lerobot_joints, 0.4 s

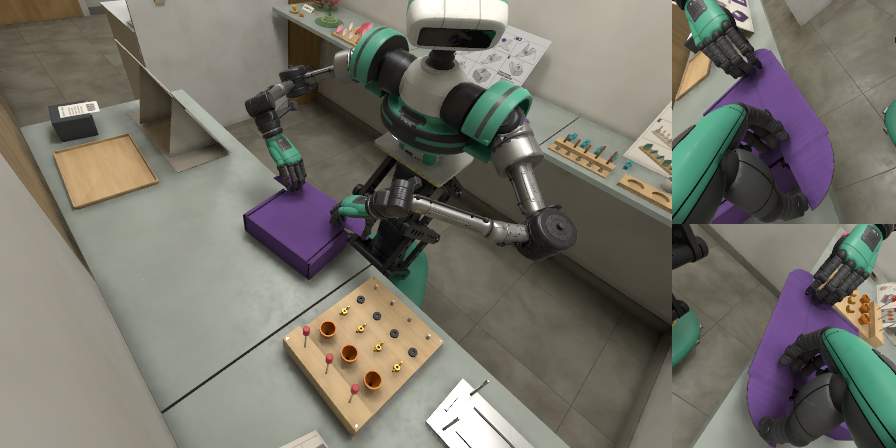R joints 45 55 -37 112 96 -81 -53, 418 -157 906, 1 2 -100, -8 100 2, 61, tips 15 9 124, 21 85 126, 4 85 125, -12 86 121, -27 88 110. L joints 59 58 -57 120 93 -65 -34, 399 96 903, 0 -3 -100, -8 100 -3, 62, tips 14 -8 124, 21 -85 125, 4 -85 125, -12 -86 122, -27 -88 109. Torso joints 238. Base. Camera 903 476 1574, -51 -45 -73, -74 67 11
{"right_j1.pos": 44.7, "right_j2.pos": 54.8, "right_j3.pos": -36.5, "right_j4.pos": 111.8, "right_j5.pos": 96.4, "right_j6.pos": -81.3, "right_j7.pos": -53.0, "right_grip.pos": 64, "right_thumb_x.pos": 15.0, "right_thumb_y.pos": 8.6, "right_thumb_z.pos": 124.2, "right_index_x.pos": 20.7, "right_index_y.pos": 84.9, "right_index_z.pos": 125.7, "right_middle_x.pos": 3.7, "right_middle_y.pos": 85.2, "right_middle_z.pos": 125.2, "right_ring_x.pos": -12.2, "right_ring_y.pos": 86.1, "right_ring_z.pos": 121.5, "right_little_x.pos": -27.1, "right_little_y.pos": 87.5, "right_little_z.pos": 109.6, "left_j1.pos": 58.8, "left_j2.pos": 58.3, "left_j3.pos": -57.5, "left_j4.pos": 119.9, "left_j5.pos": 92.9, "left_j6.pos": -65.0, "left_j7.pos": -33.7, "left_grip.pos": 64, "left_thumb_x.pos": 13.8, "left_thumb_y.pos": -8.1, "left_thumb_z.pos": 124.2, "left_index_x.pos": 21.1, "left_index_y.pos": -85.2, "left_index_z.pos": 125.5, "left_middle_x.pos": 4.2, "left_middle_y.pos": -84.8, "left_middle_z.pos": 125.1, "left_ring_x.pos": -12.2, "left_ring_y.pos": -85.9, "left_ring_z.pos": 121.6, "left_little_x.pos": -27.5, "left_little_y.pos": -88.2, "left_little_z.pos": 109.0, "t1.pos": 238.3, "forward.pos": 0.0, "left.pos": 0.0, "turn_left.pos": 0.0}

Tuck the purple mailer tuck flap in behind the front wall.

{"right_j1.pos": 36.6, "right_j2.pos": 56.5, "right_j3.pos": -31.6, "right_j4.pos": 107.3, "right_j5.pos": 108.2, "right_j6.pos": -75.5, "right_j7.pos": -65.2, "right_grip.pos": 64, "right_thumb_x.pos": 14.6, "right_thumb_y.pos": 8.4, "right_thumb_z.pos": 124.2, "right_index_x.pos": 20.7, "right_index_y.pos": 85.1, "right_index_z.pos": 125.7, "right_middle_x.pos": 3.7, "right_middle_y.pos": 85.4, "right_middle_z.pos": 125.3, "right_ring_x.pos": -12.2, "right_ring_y.pos": 86.2, "right_ring_z.pos": 121.5, "right_little_x.pos": -27.0, "right_little_y.pos": 87.5, "right_little_z.pos": 109.6, "left_j1.pos": 48.8, "left_j2.pos": 63.4, "left_j3.pos": -52.8, "left_j4.pos": 118.3, "left_j5.pos": 105.7, "left_j6.pos": -53.7, "left_j7.pos": -49.4, "left_grip.pos": 64, "left_thumb_x.pos": 15.8, "left_thumb_y.pos": -8.2, "left_thumb_z.pos": 124.2, "left_index_x.pos": 21.2, "left_index_y.pos": -85.2, "left_index_z.pos": 125.5, "left_middle_x.pos": 4.2, "left_middle_y.pos": -85.3, "left_middle_z.pos": 125.3, "left_ring_x.pos": -12.2, "left_ring_y.pos": -86.1, "left_ring_z.pos": 121.7, "left_little_x.pos": -27.6, "left_little_y.pos": -88.3, "left_little_z.pos": 109.0, "t1.pos": 237.6, "forward.pos": 0.2, "left.pos": 0.0, "turn_left.pos": 0.0}
